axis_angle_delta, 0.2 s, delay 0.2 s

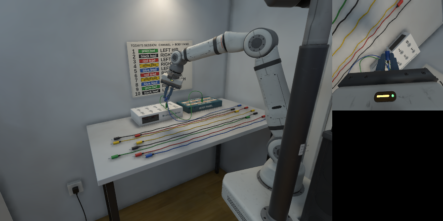R 527 346 183, 23 28 -93, 38 86 35, 13. Base. Camera -399 573 427, 92 -22 -32, -24 -97 -4

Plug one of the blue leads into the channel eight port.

position: 4.3 -1.9 2.0; rotation: -0.47 -0.66 0.58 18.7; gripper: 0.0
base: 0.0 0.0 0.0
